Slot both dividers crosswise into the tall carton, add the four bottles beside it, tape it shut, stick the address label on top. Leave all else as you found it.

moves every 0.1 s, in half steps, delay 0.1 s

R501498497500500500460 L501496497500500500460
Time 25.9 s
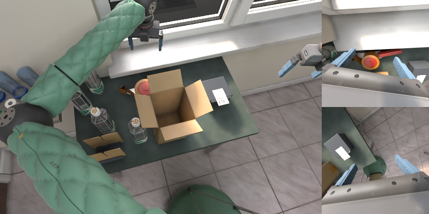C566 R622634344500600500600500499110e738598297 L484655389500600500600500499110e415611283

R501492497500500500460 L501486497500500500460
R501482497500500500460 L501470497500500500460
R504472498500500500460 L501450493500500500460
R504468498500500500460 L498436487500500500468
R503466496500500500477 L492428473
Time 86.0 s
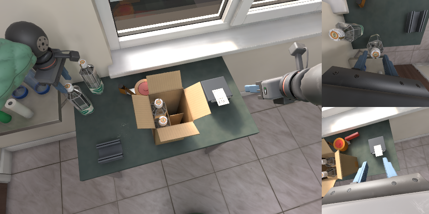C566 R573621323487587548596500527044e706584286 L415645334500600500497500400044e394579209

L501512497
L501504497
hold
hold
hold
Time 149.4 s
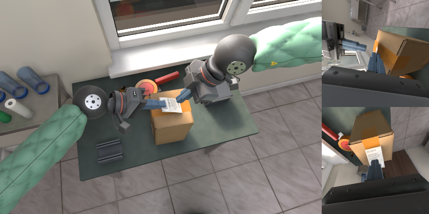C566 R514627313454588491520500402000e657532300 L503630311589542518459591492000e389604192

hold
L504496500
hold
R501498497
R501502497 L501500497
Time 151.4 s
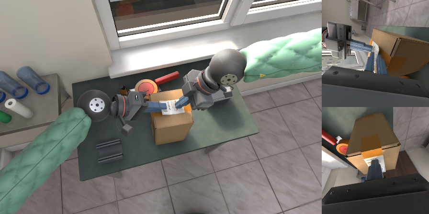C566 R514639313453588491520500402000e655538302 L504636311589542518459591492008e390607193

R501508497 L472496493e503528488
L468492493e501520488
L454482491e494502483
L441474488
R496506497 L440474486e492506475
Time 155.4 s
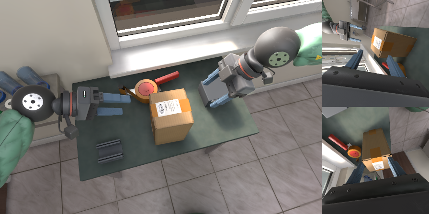C566 R541626319453588491519500402070e680536293 L474621305589542518458591491070e384605175

R535494503e519508493
R511496499
hold
hold
hold
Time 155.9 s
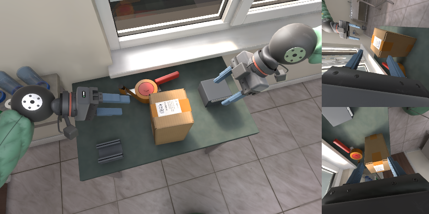C566 R547625320453588491519500402070e688537290 L474621305589542518459591491070e384605175

hold
R505498497 L504494498
L503494496
L503496496
L504498498
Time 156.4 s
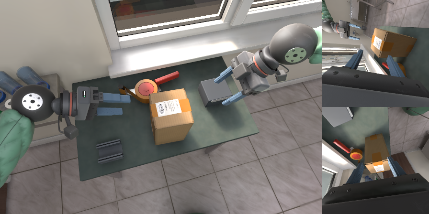C566 R547625320453588491519500402070e689538290 L474621305589542518459591491070e384605175

hold
hold
R504496498
hold
hold
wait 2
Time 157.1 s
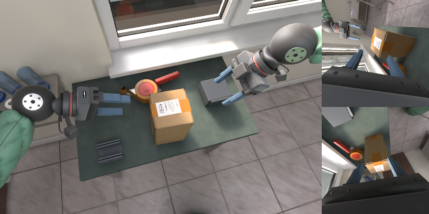C566 R547625320454588491519500402070e689537290 L474621305589542518459591491070e384605175

hold
hold
hold
hold
hold
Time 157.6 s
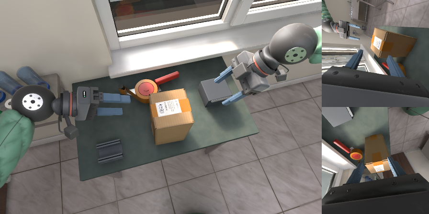C566 R547625320454588491519500402070e689537290 L474621305589542518459591491070e384605175

done
